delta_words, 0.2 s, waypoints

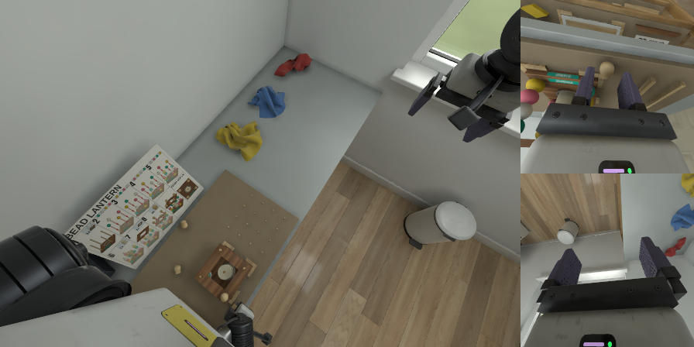R 345 341 253, 0 100 0, -83 0 56, 94. L -81 900 -163, -15 98 11, -59 0 -80, 39. Base. Camera 1789, 0 92 38, 100 0 0

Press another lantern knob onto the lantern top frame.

R right 0 L right 1 down 2 near 1 ccw 1 tipright 1 B500500500
